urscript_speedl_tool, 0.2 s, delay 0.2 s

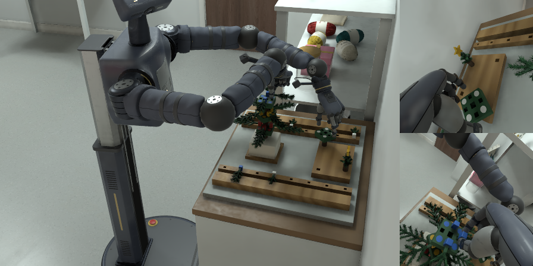R 210 820 1434, -5 99 10, 37 -7 93, 1, tips 15 36 124, 16 59 125, 7 45 63, -10 43 56, -22 42 51. L 414 983 1441, 0 100 0, -43 0 91, 50, tips 15 -2 125, 15 -91 125, 6 -44 74, -10 -40 66, -21 -39 59. Base. Camera 1100, -3 56 83, 100 5 0

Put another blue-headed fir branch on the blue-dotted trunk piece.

speedl(in_tool([-0.005, -0.003, 0.023, 0.00, 0.00, 0.00]), a=5) # right
rq_move(255) # right
set_thumb([0.000, 0.000, 0.000]) # right
set_index([0.000, 0.000, 0.000]) # right
set_middle([0.000, 0.000, 0.000]) # right
set_ring([0.000, 0.000, 0.000]) # right
set_little([0.000, 0.000, 0.000]) # right
speedl(in_tool([0.000, 0.000, 0.000, 0.00, 0.00, 0.00]), a=5) # left
rq_move(122) # left
set_thumb([0.000, 0.000, 0.000]) # left
set_index([0.000, 0.000, 0.000]) # left
set_middle([0.000, 0.000, 0.000]) # left
set_ring([0.000, 0.000, 0.000]) # left
set_little([0.000, 0.000, 0.000]) # left
set_base([0.000, 0.000, 0.00])
